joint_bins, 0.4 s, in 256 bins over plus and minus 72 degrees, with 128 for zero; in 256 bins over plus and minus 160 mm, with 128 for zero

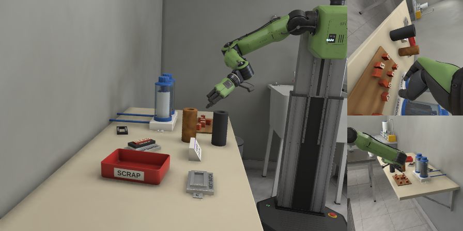R joints -24 63 114 -70 35, 383 -529 99, -10 -65 -75, 98 -19 3, 16, tips 15 25 124, 15 68 125, 6 44 74, -10 40 66. Torso joints 787. Base. Camera 1701 -373 376, -94 -23 -24, -25 97 4

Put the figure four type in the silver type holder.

128 128 128 128 129 41 128 128 128 128 128 128 128 128 128 128 128 128 96 128 128 128
